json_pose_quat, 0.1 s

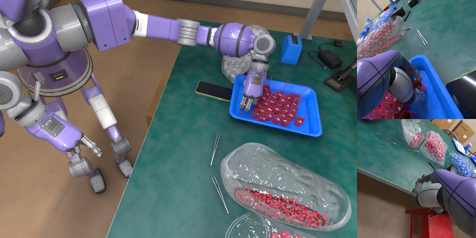R 369 -33 908, -9 -5 -99, 81 57 -10, 0, tips 33 78 95, 29 110 122, 5 40 64, -10 38 59. L 410 561 779, 0 0 -100, -70 72 0, 21, tips 15 -27 124, 23 -63 125, 6 -63 125, -10 -43 55. Camera 777 36 1453, -51 32 -80, 52 85 1
{"right": {"position": [0.369, -0.033, 0.908], "rotation": [0.027, -0.460, -0.886, 0.044], "gripper": 0.000, "thumb": [0.033, 0.078, 0.095], "index": [0.029, 0.110, 0.122], "middle": [0.005, 0.040, 0.064], "ring": [-0.010, 0.038, 0.059]}, "left": {"position": [0.410, 0.561, 0.779], "rotation": [0.001, 0.377, -0.926, -0.001], "gripper": 0.021, "thumb": [0.015, -0.027, 0.124], "index": [0.023, -0.063, 0.125], "middle": [0.006, -0.063, 0.125], "ring": [-0.010, -0.043, 0.055]}}

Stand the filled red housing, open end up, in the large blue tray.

{"right": {"position": [0.368, -0.033, 0.907], "ring": [-0.010, 0.038, 0.058]}, "left": {"position": [0.410, 0.561, 0.775], "gripper": 0.006, "thumb": [0.016, -0.043, 0.120], "index": [0.022, -0.056, 0.123], "middle": [0.006, -0.054, 0.121], "ring": [-0.010, -0.043, 0.056]}}
